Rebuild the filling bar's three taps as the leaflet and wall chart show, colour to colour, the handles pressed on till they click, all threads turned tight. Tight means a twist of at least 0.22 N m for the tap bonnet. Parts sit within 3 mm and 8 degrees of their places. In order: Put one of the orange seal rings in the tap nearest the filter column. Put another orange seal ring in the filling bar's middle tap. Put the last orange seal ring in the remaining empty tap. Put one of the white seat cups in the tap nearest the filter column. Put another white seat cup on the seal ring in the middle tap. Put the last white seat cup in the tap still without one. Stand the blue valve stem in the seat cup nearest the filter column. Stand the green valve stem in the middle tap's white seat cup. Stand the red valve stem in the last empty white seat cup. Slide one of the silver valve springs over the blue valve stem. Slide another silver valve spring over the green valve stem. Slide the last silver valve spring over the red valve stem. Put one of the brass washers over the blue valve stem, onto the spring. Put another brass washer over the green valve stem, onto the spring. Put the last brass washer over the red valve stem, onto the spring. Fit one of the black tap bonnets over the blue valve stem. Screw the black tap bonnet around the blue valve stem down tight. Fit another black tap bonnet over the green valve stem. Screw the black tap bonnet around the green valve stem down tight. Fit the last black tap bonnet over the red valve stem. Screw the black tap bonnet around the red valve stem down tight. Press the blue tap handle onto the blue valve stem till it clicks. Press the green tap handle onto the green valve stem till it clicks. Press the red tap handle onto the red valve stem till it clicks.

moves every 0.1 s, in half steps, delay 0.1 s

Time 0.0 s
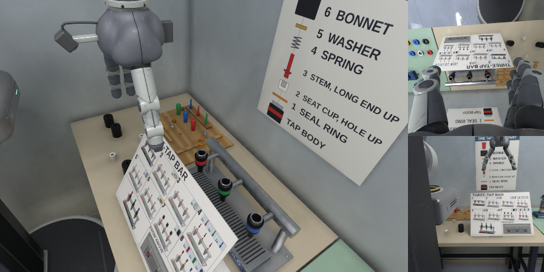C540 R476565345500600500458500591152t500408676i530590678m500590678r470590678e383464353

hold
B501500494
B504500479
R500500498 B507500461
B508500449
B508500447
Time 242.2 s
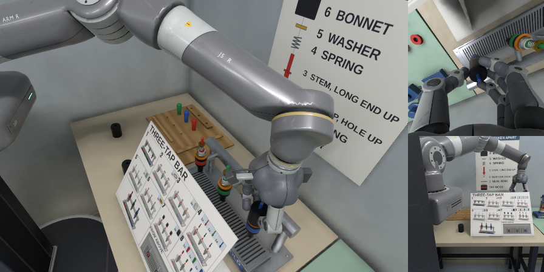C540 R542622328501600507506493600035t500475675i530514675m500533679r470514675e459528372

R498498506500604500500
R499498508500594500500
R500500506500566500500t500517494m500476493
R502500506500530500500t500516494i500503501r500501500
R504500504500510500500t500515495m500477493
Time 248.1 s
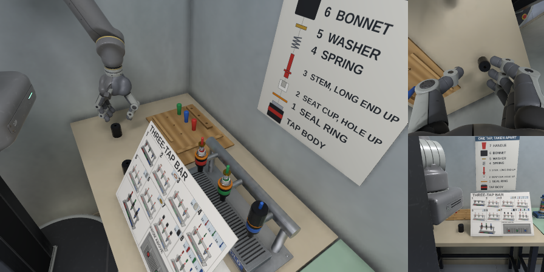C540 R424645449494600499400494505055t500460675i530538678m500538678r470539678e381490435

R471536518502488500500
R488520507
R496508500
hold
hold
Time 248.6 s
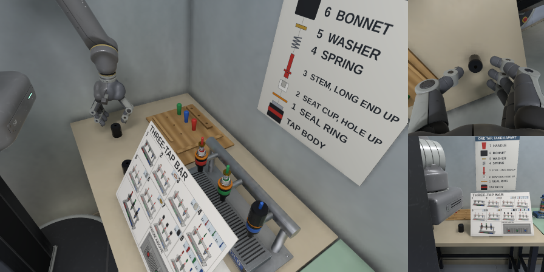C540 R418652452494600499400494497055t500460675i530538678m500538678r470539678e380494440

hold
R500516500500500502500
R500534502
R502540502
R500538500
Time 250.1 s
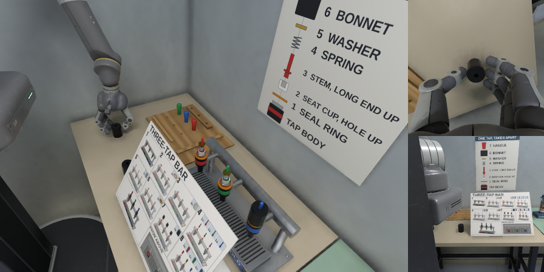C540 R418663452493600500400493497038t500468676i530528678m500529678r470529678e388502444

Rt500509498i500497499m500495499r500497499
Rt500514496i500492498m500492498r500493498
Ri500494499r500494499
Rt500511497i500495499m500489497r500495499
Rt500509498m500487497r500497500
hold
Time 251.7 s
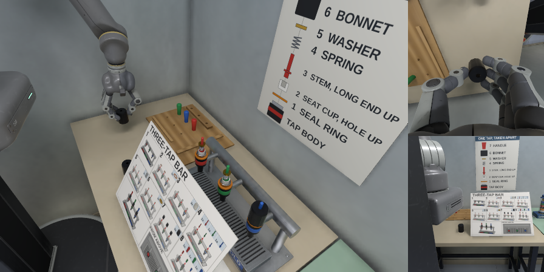C540 R432637446494600500408495462036t500472675i530522677m500532679r470523677e385486430

R579444456502446498500t500504499r500501500
R579448452500444498500i500501500m500491498
R581450450500442496500t500504499m500490497
R581454448502440496500
R578456444500438498500
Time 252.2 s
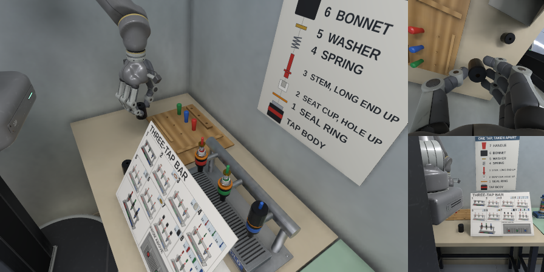C540 R454622434497600499440497420037t500472676i530523677m500531679r470524677e393479418

R578458442500438498500t500506499
R576462443500436496500t500506498
R574464439500436496500t500507498i500499500r500499500
R574464435500438498500
R574466433498438498500
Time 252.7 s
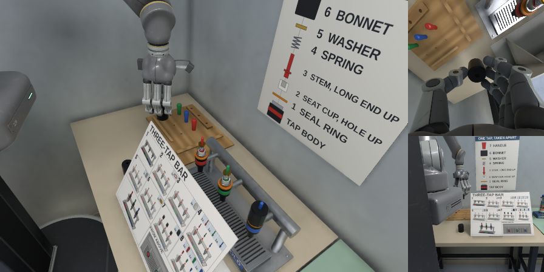C540 R476611417500600498498498400036t500471676i530523677m500531678r470524677e403476406

R571468431498436496500
R569470429498438496500
R569472425498440498500e534506470
R567474423498442498500e535510478
R567476421498444498500t500505498i500501500m500491498r500501500e534512472
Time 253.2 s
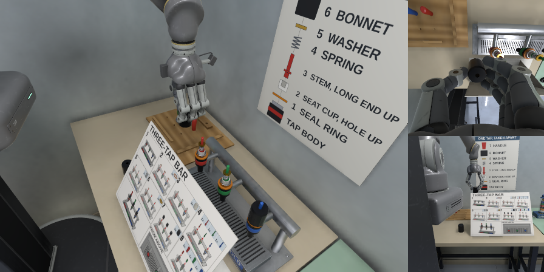C540 R496602398503600498555496417036t500471676i530522677m500531678r470523677e412477396

R562480418498448498500
R560482414498450496500
R560486414498454496500t500506499m500490498
R556492414496458498500t500508498i500499500r500499500
R553502418498464498500t500509498i500498500m500489498r500498500
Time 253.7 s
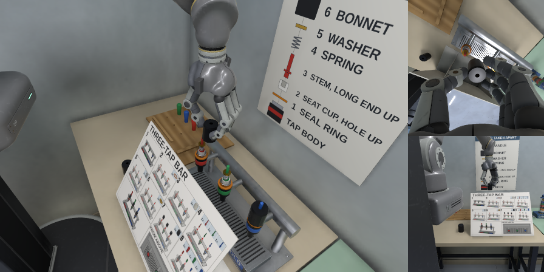C540 R514596374506600498588494454036t500471675i530523677m500531678r470524677e423481386

R545510427498472498500
R528518448498482498500t500507498i500499500r500499500
R512522475498488498500t500506499m500490498
R504514494t500504499i500501500m500491498r500501500
Ri500502500r500502500
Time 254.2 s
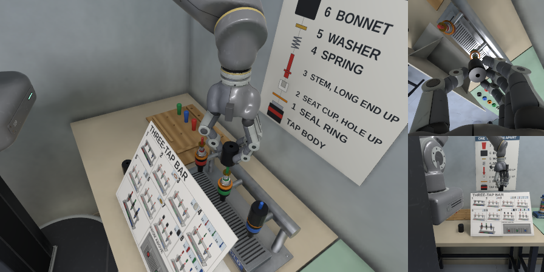C540 R524600358507600498597493477036t500472676i530522677m500531679r470523677e432487378

Rt500503499m500492498
hold
R500500500m500491497
Rt500505499m500490498
Rt500506499i500499500r500499500
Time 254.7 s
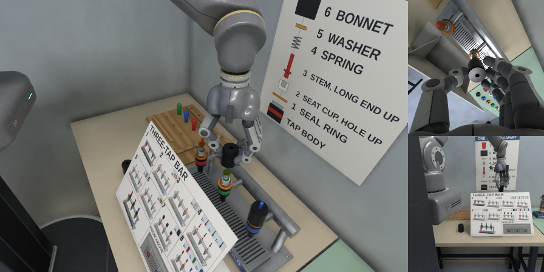C540 R524600358507600497597492477037t500471676i530524677m500531679r470524677e432487378

Rt500507498
R500502500
R500512498502500500500
R502526498504500498500t500506498m500491497
R502534498t500505499m500492498
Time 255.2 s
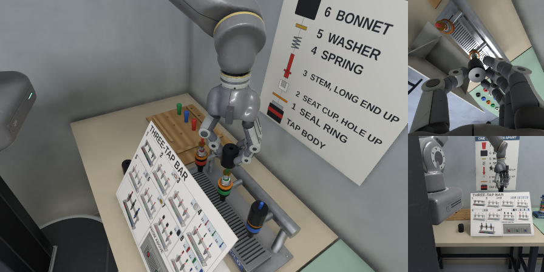C540 R524601358507600498597492477036t500471676i530523677m500531679r470524677e433487378

R500534498i500501500r500501500
R500532500m500491498
R500532500
R500534500
R498534500
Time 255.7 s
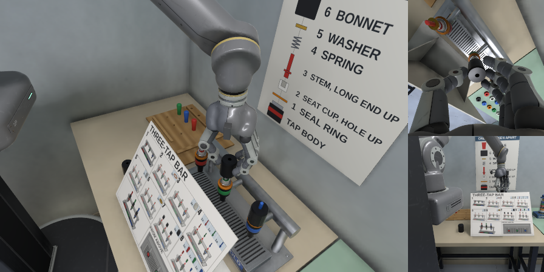C540 R524611357508600499597492477037t500471676i530523677m500530679r470524677e436491377

R498532502
R500530500
R502524500
R500516500
R498508500
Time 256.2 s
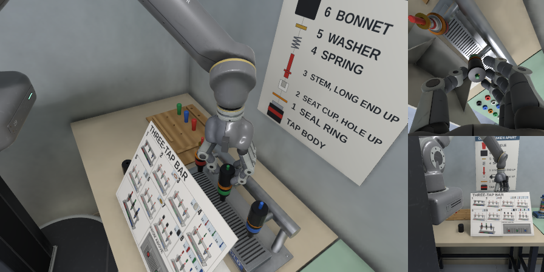C540 R524619357508600499597492477037t500471676i530524677m500530679r470524677e440494378

hold
hold
R498504498500532500500
R498504500500566502500
R500506502500582502500e508526564
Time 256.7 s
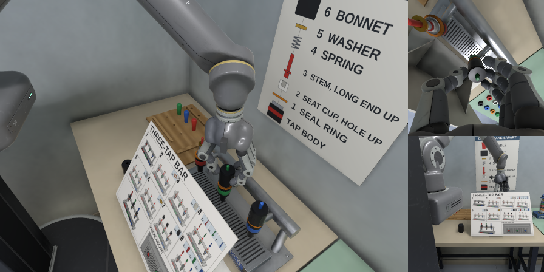C540 R524620357509600498594491467036t500471676i530524677m500531679r470524677e440495379

R500504502500590500500
R500504502498594500500
R502504502500596500500
R502504500500594500500
R502504500500594502500
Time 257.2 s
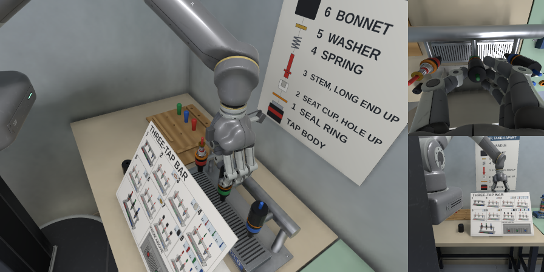C540 R525620358504600493537492407036t500471676i530524677m500531679r470524677e442501392

R502504500500594502500
R502504500500594500500
R502504500498594500500
R502504498500594500500
R502504498500596500500
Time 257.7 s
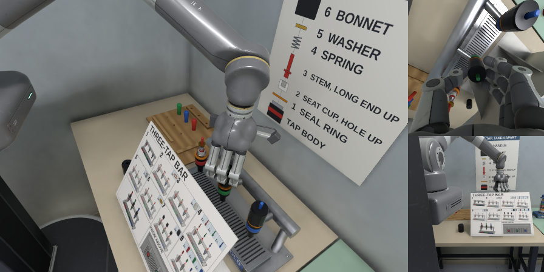C540 R525620358497600493451492413036t500471676i530524677m500531679r470524677e445509397

R502504498500596502500
R502504498500596502500
R500504496500598500500
R500502496500600500500
R500502496500600500500
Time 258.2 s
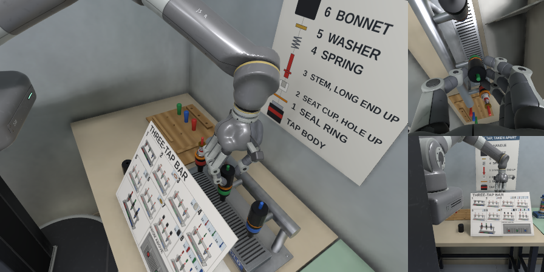C540 R526620358492600498401492487036t500471676i530524677m500530679r470524677e448514397

R500504496500600500500
R498504496502602500500
R498502496502606500500
R498502496500608502500
R496504498500608502500
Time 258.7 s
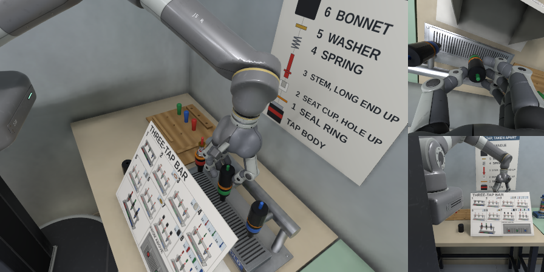C540 R526620357495600506434492575036t500471676i530524677m500530679r470524677e448514397

R496504498500608500500
R496502498500608500500
R496502500500608500500
R496502500500600500500
R496502500500584500500t500504499m500493498
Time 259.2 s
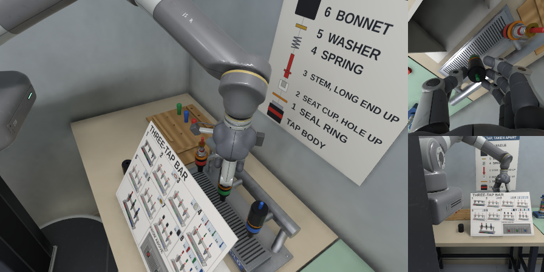C540 R525620357502600508531492595036t500471676i530524677m500531679r470524677e446513400

R498502500502550500500t500501500m500498500
R498502500500518500500t500499500i500501500m500501500r500501500
Rt500498500i500503500m500502500r500503500
R500502500500500502500t500496500i500504500m500503500r500504500
Rt500495500i500505500m500504500r500505500
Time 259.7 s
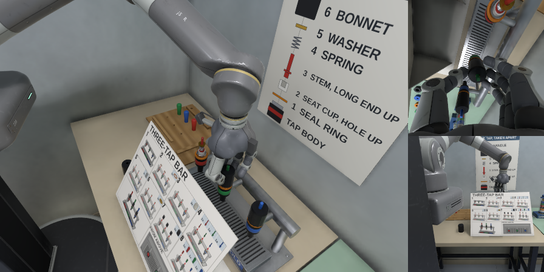C540 R525621357506600506566492575039t500470676i530524677m500533679r470525677e445513403

Rt500492500i500509501m500506500r500509501
Ri500509501m500503500
hold
Rm500499499r500503500
R500500500500494500500
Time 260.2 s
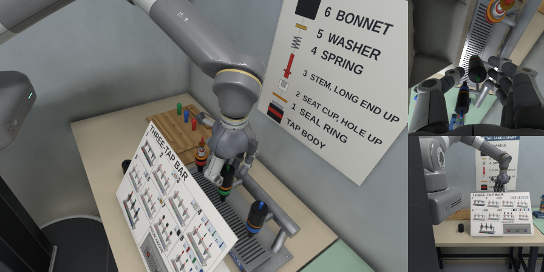C540 R525621357505600506566492575052t500462676i530535678m500538679r470535678e445514403

R500500500500468500500
R502500500500438500500
R504500498500416500500
R502500498500402500500
R502500502500396500500
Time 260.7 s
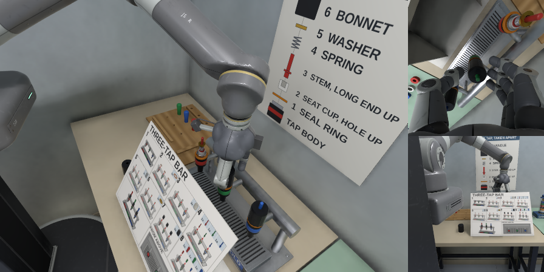C540 R525621356502600508529492595052t500461676i530536678m500536678r470536678e447514400

R502498502500396500500
R502500502500394500500
R502500502500396500500
R502500502500396500500
R502500502500396500500
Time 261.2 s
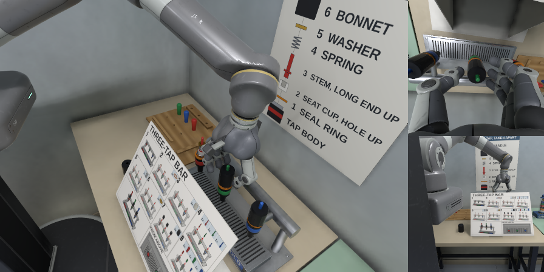C540 R525621357494600505434492575052t500461676i530536678m500536678r470536678e449514396

R500500504500398500500
R500498504500400498500
R498498504500402500500
R498500504500404500500
R500500502500406500500
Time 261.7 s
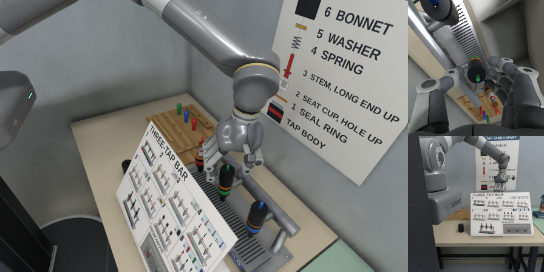C540 R525621357492600498401492486052t500461676i530536678m500537678r470536678e448513396

R498500500500406500500
R496500502500404500500
R498498502502404498500e487472491
R496498500502406500500
R498498498500408500500
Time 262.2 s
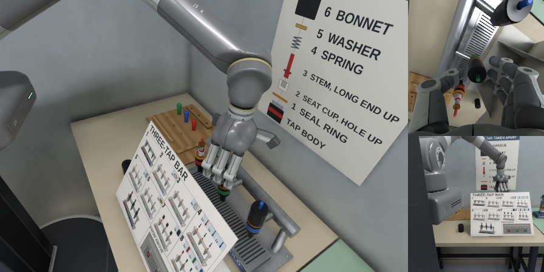C540 R525621358497600494453493412052t500461676i530536678m500537678r470536678e445508396

R498500500500410500500
R498498502500410500500
R496500498500408500500
R498500498500408498500
R498500498500406500500
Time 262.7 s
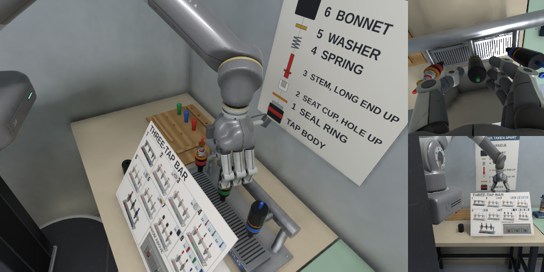C540 R525621358503600493539493408052t500461676i530536678m500537678r470536678e442502391

R498498498500408500500
R498498498502414500500
R498498498500436500500
R500500498500470500500
hold
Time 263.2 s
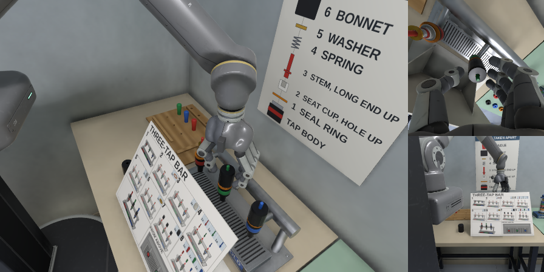C540 R524620357507600498593493465052t500461676i530536678m500537678r470536678e441497383

hold
hold
Rt500509500i500492500m500492500r500492500
Rt500502499i500499500m500499500r500499500
Rt500507499i500497500m500497500r500497500
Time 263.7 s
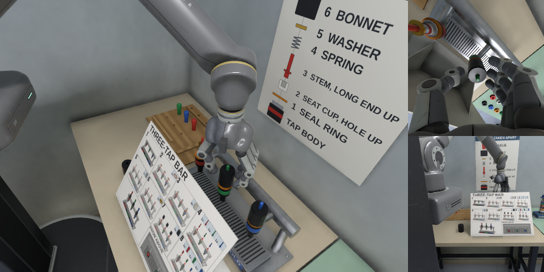C540 R524621357507600498594493468046t500464676i530533678m500533678r470533678e441497382

Rt500506500i500495500m500495500r500495500
Rt500505500i500495500m500495500r500495500
Rt500504500i500495500m500499500r500495500
Rt500501500i500499500m500499500r500501500
Rt500506498i500498499m500496499r500498499
Rt500511497i500496499m500492498r500496499
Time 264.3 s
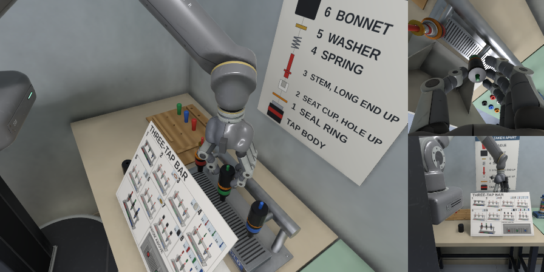C540 R524621357507600498594493467039t500470676i530527678m500532678r470529678e441497382

Rt500513496i500495498m500491498r500494499
R500498500500518500500
R500498502500548500500i500496499m500489498r500496499
R502500502500572500500t500510497
R502500502500586500500r500499500
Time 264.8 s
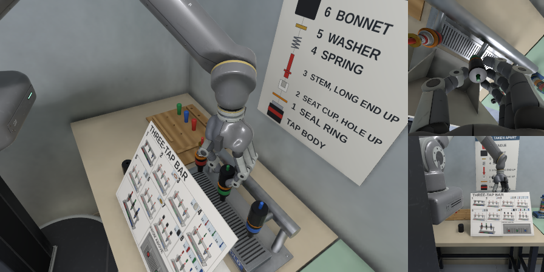C540 R524621358506600497583493445036t500473675i530522676m500532678r470522676e441497385

R504500500500592500500t500508498i500500501m500490498r500501501
R504500500500594500500t500507499i500501501m500492499
R502500500500594500500t500506498m500492498
R502500500500592500500t500506498i500502500m500493498r500501500
R502500498500592500500t500505498r500502500
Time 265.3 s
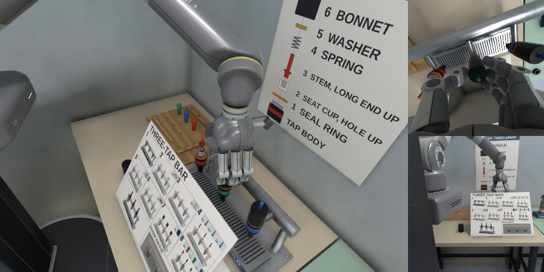C540 R525621358501600493510493401036t500472676i530522677m500532679r470523677e443503393

R502500498500594500500t500504499i500502500m500494499
R502500498500594500500t500505499m500493499
R502500498500592500500t500507498i500500501m500492498r500499500
R502500496500592500500t500508498i500499500
R502500496500594500500
